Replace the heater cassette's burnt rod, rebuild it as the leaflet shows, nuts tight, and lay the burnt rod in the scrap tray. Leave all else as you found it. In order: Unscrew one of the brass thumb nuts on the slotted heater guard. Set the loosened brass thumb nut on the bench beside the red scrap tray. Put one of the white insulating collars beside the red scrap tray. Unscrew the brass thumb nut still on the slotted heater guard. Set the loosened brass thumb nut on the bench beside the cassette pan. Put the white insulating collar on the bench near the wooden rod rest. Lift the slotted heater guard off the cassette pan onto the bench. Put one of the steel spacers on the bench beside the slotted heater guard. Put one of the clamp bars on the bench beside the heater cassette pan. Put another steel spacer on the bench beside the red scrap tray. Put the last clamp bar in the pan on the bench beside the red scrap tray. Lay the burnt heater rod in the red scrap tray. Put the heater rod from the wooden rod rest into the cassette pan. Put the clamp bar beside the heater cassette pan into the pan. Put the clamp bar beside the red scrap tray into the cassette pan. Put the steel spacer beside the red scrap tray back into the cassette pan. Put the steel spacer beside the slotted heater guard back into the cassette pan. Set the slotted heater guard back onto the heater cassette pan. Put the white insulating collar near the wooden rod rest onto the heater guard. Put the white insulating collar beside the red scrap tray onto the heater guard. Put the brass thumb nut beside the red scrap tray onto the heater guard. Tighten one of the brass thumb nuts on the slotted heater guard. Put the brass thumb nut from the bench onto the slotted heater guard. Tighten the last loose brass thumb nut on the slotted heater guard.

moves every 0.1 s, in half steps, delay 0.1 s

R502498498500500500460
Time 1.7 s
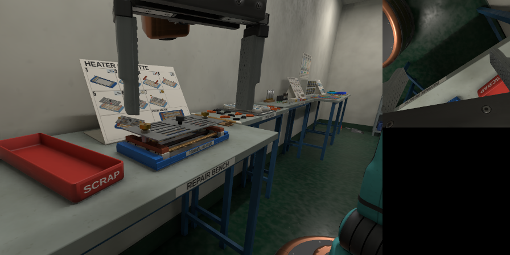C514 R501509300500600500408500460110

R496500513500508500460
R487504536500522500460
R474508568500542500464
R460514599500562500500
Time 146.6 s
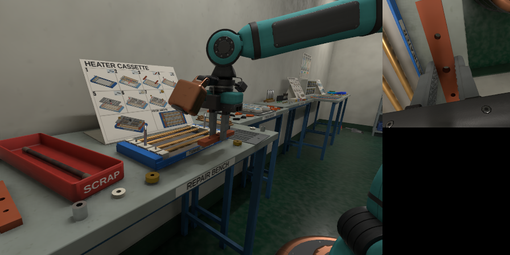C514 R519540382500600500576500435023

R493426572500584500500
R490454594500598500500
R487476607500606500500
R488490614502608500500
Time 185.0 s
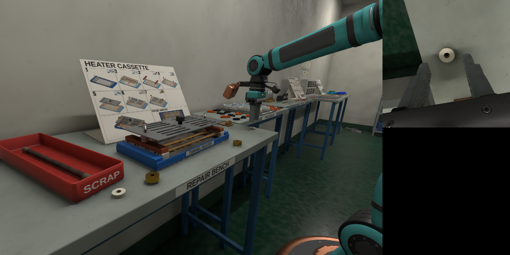C514 R571545463500600500437500422044

hold
hold
R500500498
R498500498
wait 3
R500520498
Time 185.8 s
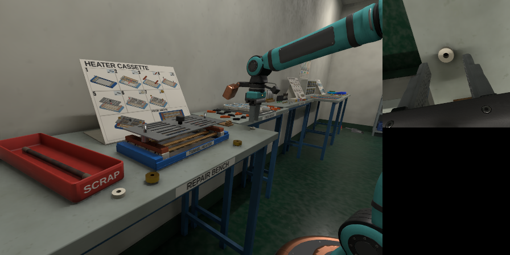C514 R570546463500600500437500422044

R500542498
R500554498
R502546498
R502528498
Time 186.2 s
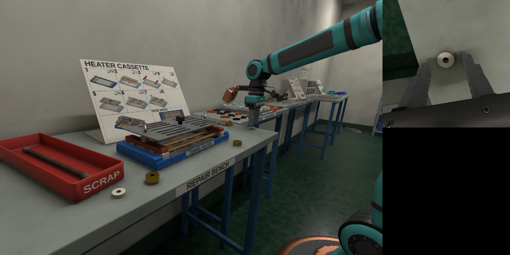C514 R570551463500600500437500422044

R502512498
hold
R500500498
hold
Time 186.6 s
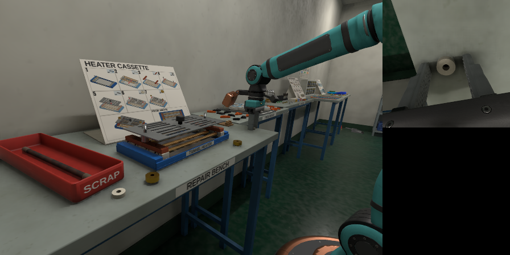C514 R570555463500600500437500422044

hold
R500498498500500500460
R502498498500500500460
R502498498500500500467
hold
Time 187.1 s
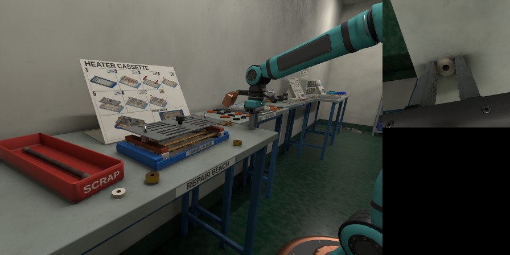C514 R570555463500600500437500422023

R500486498
R500468498
R498436498
R496400497
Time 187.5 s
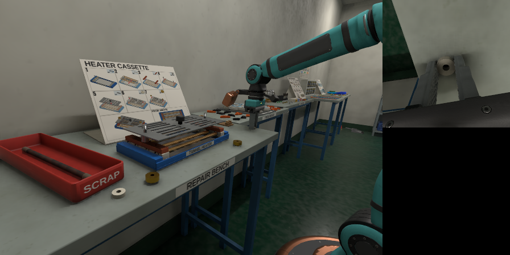C514 R570553463500600500437500422023

R484378489
R463370477
R432390460
R401424442
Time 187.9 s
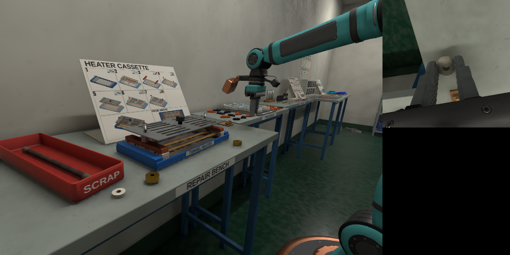C514 R568536462500600500437500422023

R377456428
R362476421
R356486416
R354488415
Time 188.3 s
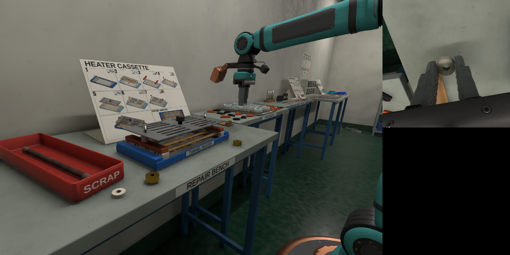C514 R551526452501600500437501422023

R357490414
R358490416
R373490425
R395492437
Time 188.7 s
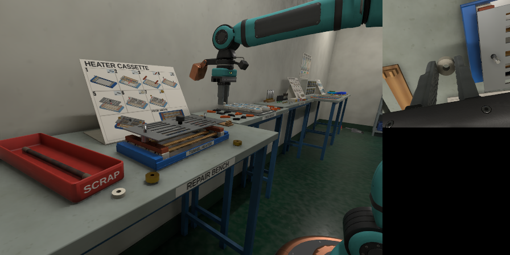C514 R528525438501600500437501422023

R428494457
R460498475
hold
hold
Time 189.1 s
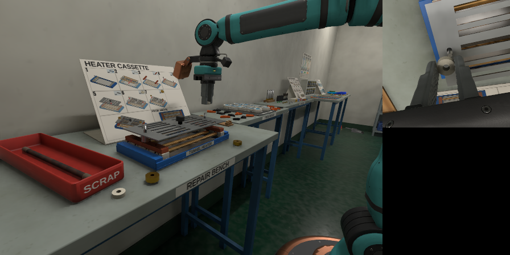C514 R514524430501600500437500422023

hold
hold
R500522498
R500544500
R500554500
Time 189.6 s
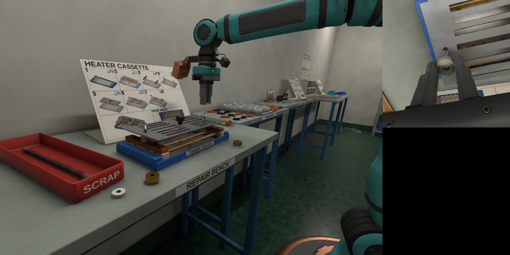C514 R513524429500600500437500422023

R502550500
R502544498
R502542498
R502538498
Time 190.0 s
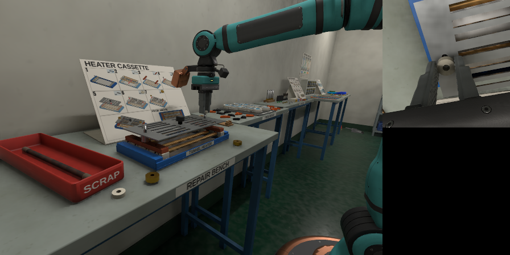C514 R512532429500600500437500422023

R500532498
hold
hold
R500494498500500502521
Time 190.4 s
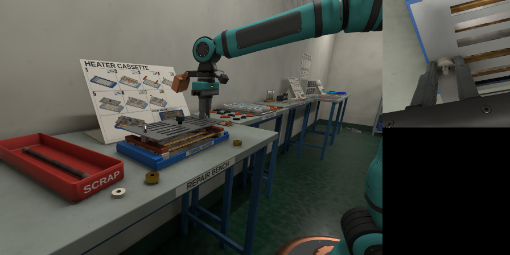C514 R513537429500600500437500422023

R500484498
R500464498
R499446492
R487448467
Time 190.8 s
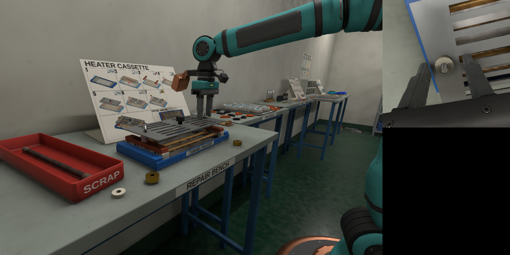C514 R512535429500600499437500422044

R473460436
R455478401
R443488374
R436494357
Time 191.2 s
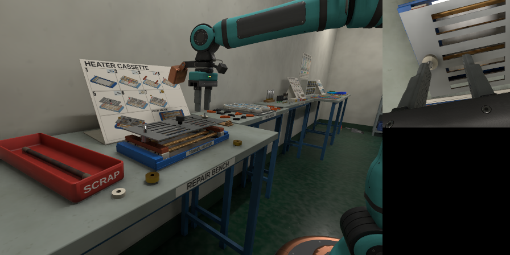C514 R509529421500600500437500422044

R433496350
R431498348
R431498348
R429498347
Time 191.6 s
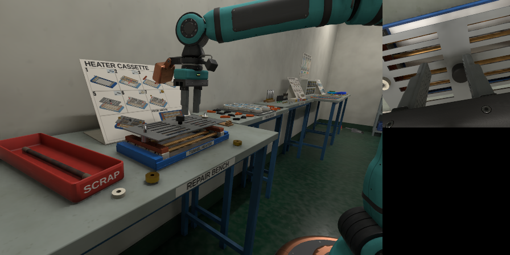C514 R498528398500600500437500422044

R429498347
R430498345
R432498346
R432498346
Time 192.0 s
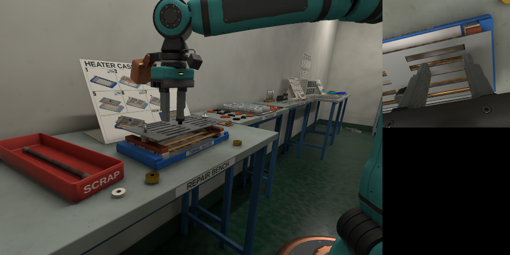C514 R487528374500600500437500422044

R431498348
R431504350
R434514356
R446546379
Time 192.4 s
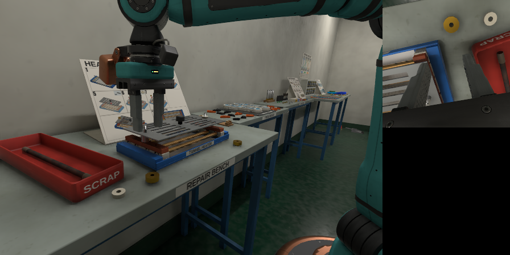C514 R476528349500600500437500422044

R459578408
R476590443
R487584469
R496556487
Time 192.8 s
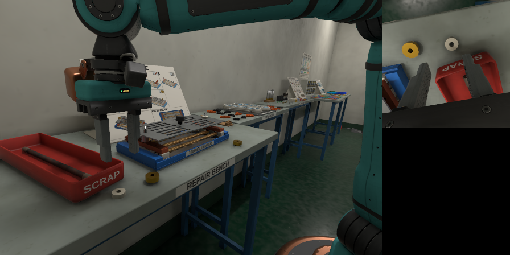C514 R468538333500600500437500422044

hold
hold
R502500498500500500500
hold
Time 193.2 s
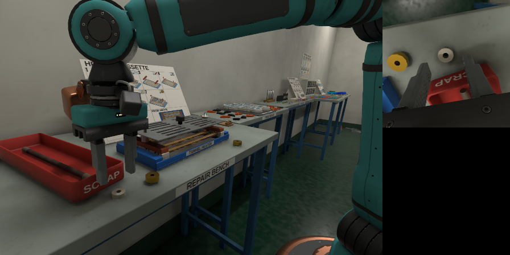C514 R467546331500600499437499422044

hold
R502520498
R504540499
R504552501
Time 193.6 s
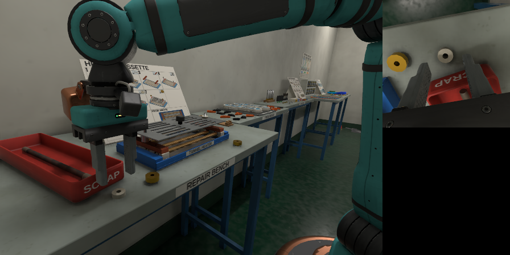C514 R467546331500600499437500422044

R502546500
R502530500
hold
hold
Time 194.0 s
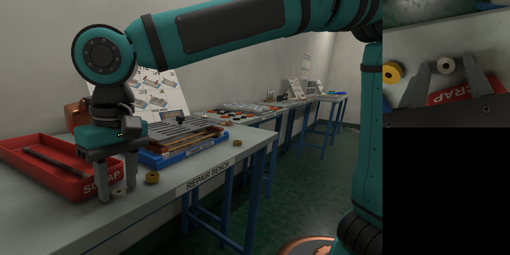C514 R468554331500600499437500422044

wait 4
R504496499
hold
hold
R502496498500500500460
R502498498500500500460
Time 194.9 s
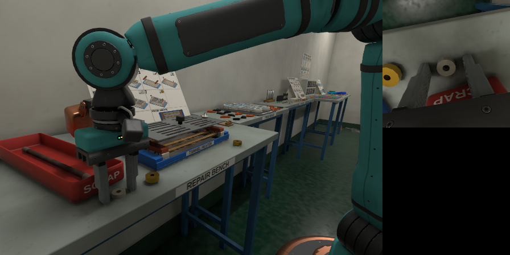C514 R468555331500600499437500422044

R502498498500500500467
hold
R502486500
R502464500
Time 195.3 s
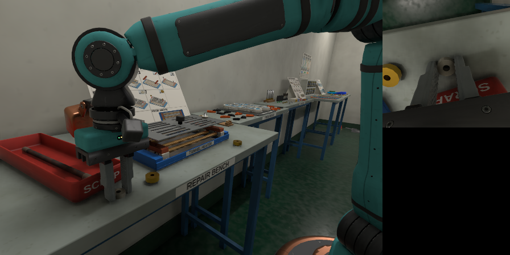C514 R468555331500600499437500422023

R502428502
R503390505
R504368525
R506366556
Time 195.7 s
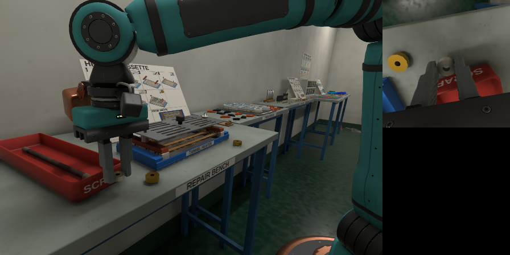C514 R468543331500600499437500422023

R507392597
R509428632
R511458656
R513474669
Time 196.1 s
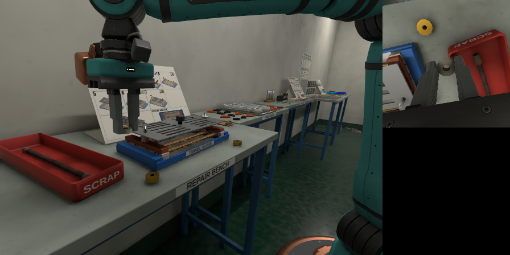C514 R468527347500600499437499422023

R513482657
R512486630
R508490591
R505494550
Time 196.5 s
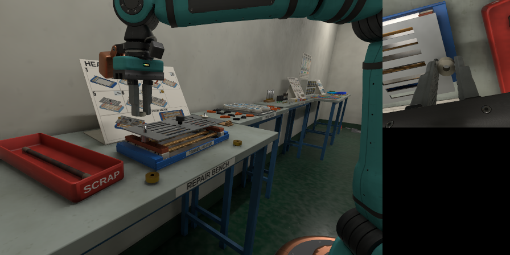C514 R469524371500600499437499422023

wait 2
R502498500
hold
R502502498
R504522499
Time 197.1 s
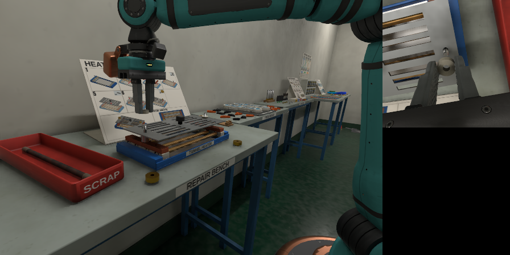C514 R470524376500600499437500422023

R504544499
R504552499
R502548498
R502542498
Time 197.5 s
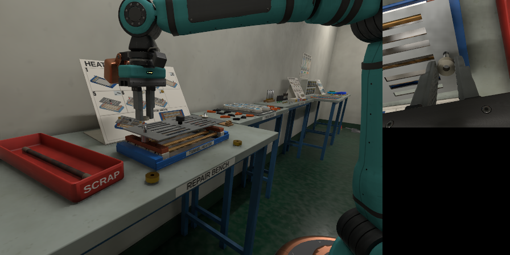C514 R470529376500600499437500422023

R502540498
R502530498
hold
hold
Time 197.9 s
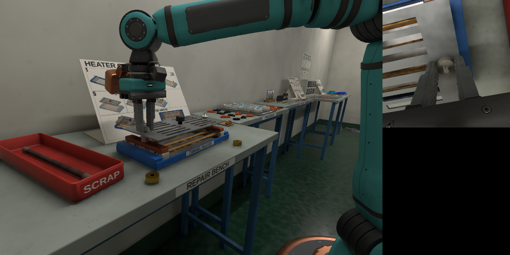C514 R470536376500600499437500422023

hold
hold
R502494498500500500521
R502484498
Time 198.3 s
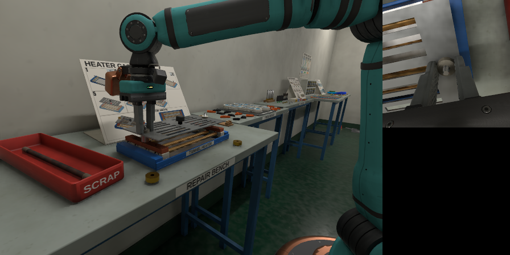C514 R470537376500600500437500422023

R504464499
R505446495500496500500
R511448473500478500500
R519462451500454500500
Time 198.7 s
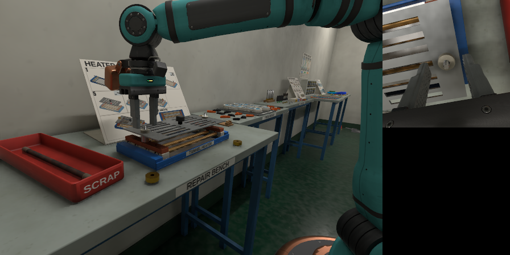C514 R470532375500600500438500422044

R525476427500426500500
R531486416500408500500
R532492408500396500500
R532498408498392500500
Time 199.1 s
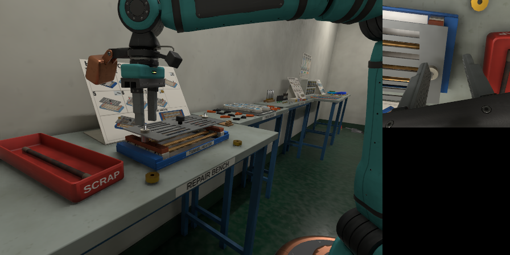C514 R474528364500600500474500403044

R532510410498392500500
R531524416498392500500
R527546430498392500500
R522564445498394500500
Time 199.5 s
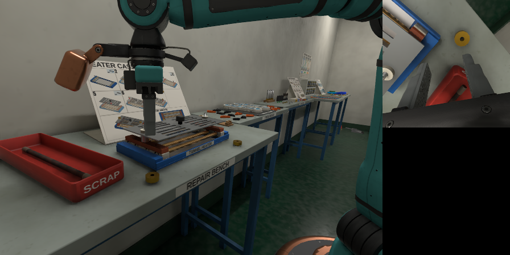C514 R479530350501600500534500406044

R514572466498410500500
R508570479498430500500
R506548491498458500500
hold
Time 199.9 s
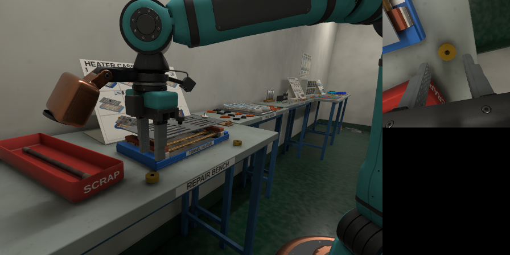C514 R481542344501600500575500433044

hold
hold
hold
R502524498
R502550498
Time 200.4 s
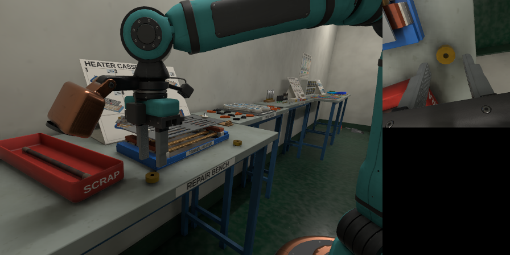C514 R481544344501600500578499438044

R502564500
R502556500
R502534500
hold
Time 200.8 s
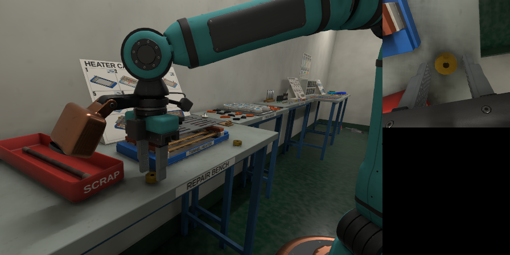C514 R481552344501600500578499437044

R502504498
hold
hold
R502498498500500502460
R502498498500500502460
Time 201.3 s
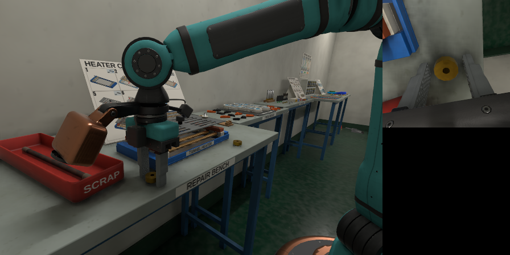C514 R481555344501600500578499437044

R502498498500500500462
hold
R502484500
R502464500
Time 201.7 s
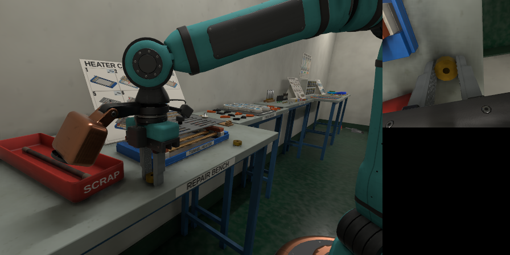C514 R481555344501600500578499437027

R502434500500496502500
R502410500500488502500
R501396506500464500500
R497392516500432500500
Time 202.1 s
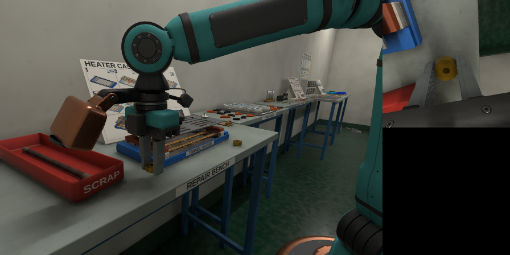C514 R481547344500600500579499439027

R490400533500404500500
R485412550500386500500
R480430570502380500500
R475450585502376498500
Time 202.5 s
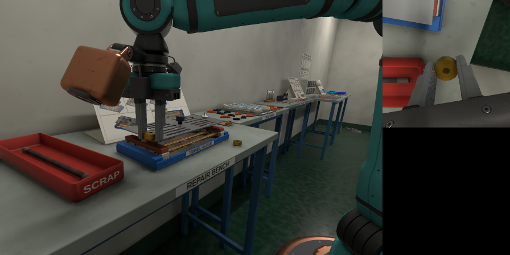C514 R479531349500600499598500480027

R471466594502376498500
R469474598502376498500
R471478596500386500500
R473480587500406500500
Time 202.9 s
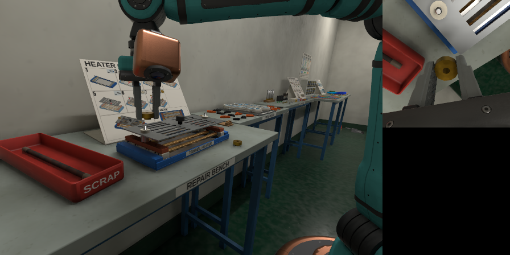C514 R474524363500600500588500548027

R480486568502434500500
R489490541502464500500
R497494518502484500500
hold
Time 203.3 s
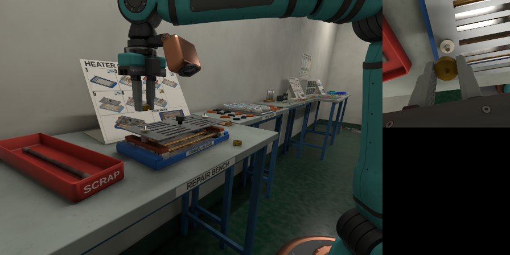C514 R470522375500600500559500581027

hold
hold
R502520498500490500500
R502540498500480500500
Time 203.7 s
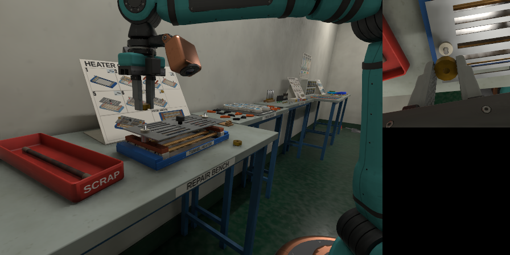C514 R470522376500600500557500582027

R502554498500478500500
R502552500500484500500
R502542500
R502534500500496500500
